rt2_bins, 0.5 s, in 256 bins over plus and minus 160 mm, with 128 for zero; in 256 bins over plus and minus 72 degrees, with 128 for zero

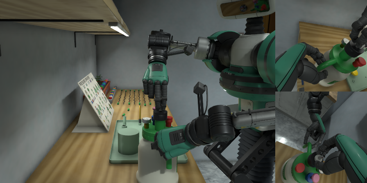R 416 120 273, -1 0 -100, 30 96 0, 14, tips 15 31 124, 23 60 125, 6 61 125, -10 43 56, -22 42 51. L 411 202 180, -22 -78 -58, -98 15 16, 21, tips 15 -29 124, 24 -64 126, 6 -65 125, -10 -41 66, -21 -39 59. Base. Camera 622 859 474, -17 -96 -20, -98 17 1

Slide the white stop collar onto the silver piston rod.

0 128 129 126 128 128 128 254 128 128 128 128 128 128 128 128 128 128 128 128 128 128 128 128 128 128 128 128 128 200 128 128 128 128 128 128 128 128 128 128 128 128 128 128 128 128 128 128
